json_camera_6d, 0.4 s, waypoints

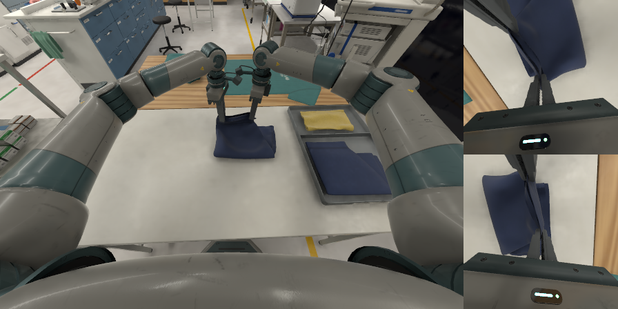R 96 -180 724, -7 58 81, 25 -78 57, 5. L -43 -170 719, 7 58 81, -26 80 -55, 6. Base. Head 0 54. Camera 1416, 0 -58 -82
{"right": {"position": [0.096, -0.180, 0.724], "rotation": [-0.964, -0.248, 0.090, 0.254, -0.778, 0.574], "gripper": 0.005}, "left": {"position": [-0.043, -0.170, 0.719], "rotation": [0.963, 0.174, -0.206, -0.261, 0.797, -0.545], "gripper": 0.006}, "base": [0.000, 0.000, 0.000], "head": [0.000, 0.951]}

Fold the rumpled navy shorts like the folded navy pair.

{"right": {"position": [0.096, -0.191, 0.788], "rotation": [-0.964, -0.249, 0.090, 0.254, -0.767, 0.590], "gripper": 0.000}, "left": {"position": [-0.043, -0.182, 0.782], "rotation": [0.963, 0.175, -0.205, -0.262, 0.783, -0.564], "gripper": 0.006}, "base": [0.000, 0.000, 0.000], "head": [-0.001, 0.951]}
